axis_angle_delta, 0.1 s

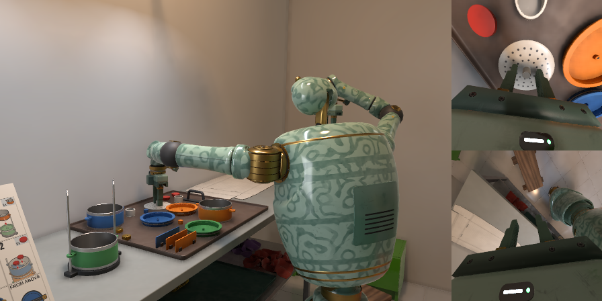R 464 -354 308, -1 0 -100, -100 -1 1, 36. L 645 395 25, 0 1 -100, -100 -2 0, 37. Base. Camera -845 888 462, 87 -47 -14, -48 -88 1

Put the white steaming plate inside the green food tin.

right position: 0.0 0.0 0.0
left position: 0.1 0.0 0.0; rotation: 0.02 0.12 -0.99 0.4; gripper: 0.0
base: 0.0 0.0 0.0
